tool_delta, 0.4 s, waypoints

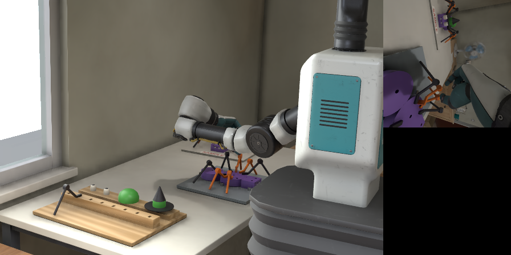R 170 563 1968, 69 71 -15, 25 -4 97, 12, tips 15 28 124, 15 66 125, 6 44 73, -10 40 64, -21 39 58. Base. Camera 663, 1 24 97, 100 -3 0

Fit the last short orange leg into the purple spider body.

R488488490469504466499t500500500i500500500m500500501r500500502l500500502 B500500500
